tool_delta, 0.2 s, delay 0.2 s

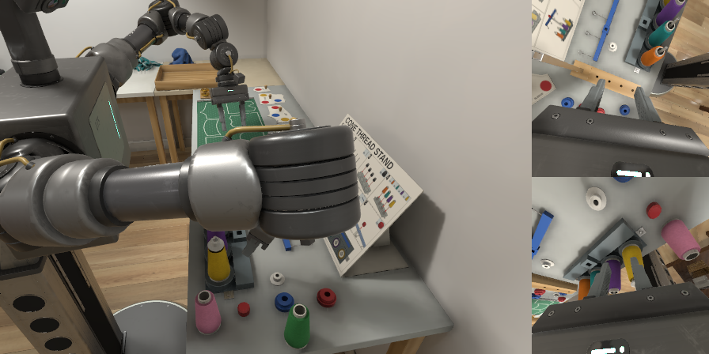R -30 544 506, -40 90 14, -34 0 -94, 36. L -97 432 900, 14 91 -40, -94 0 -33, 52. Base. Camera 675, 0 57 82, 100 -1 0

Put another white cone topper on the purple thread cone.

R574482529511501523500 L500500500
